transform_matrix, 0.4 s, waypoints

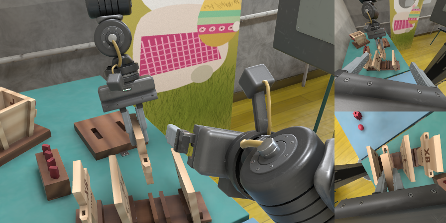R 497 -127 198, -8 34 -94, 97 -20 -16, 15. L 481 129 340, -19 -91 -38, -92 30 -25, 110. Base. Camera 719 486 617, -37 -79 -48, -90 43 0
right matrix: 0.244 0.967 -0.080 0.497 0.919 -0.204 0.337 -0.127 0.310 -0.156 -0.938 0.198; gripper: 0.015
left matrix: -0.342 -0.919 -0.194 0.481 -0.297 0.301 -0.906 0.129 0.892 -0.253 -0.376 0.340; gripper: 0.110
base: 0.000 0.000 0.000

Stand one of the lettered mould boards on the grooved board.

right matrix: 0.167 0.980 -0.113 0.507 0.935 -0.121 0.333 -0.219 0.313 -0.161 -0.936 0.243; gripper: 0.000
left matrix: -0.343 -0.919 -0.193 0.481 -0.298 0.301 -0.906 0.129 0.891 -0.253 -0.377 0.340
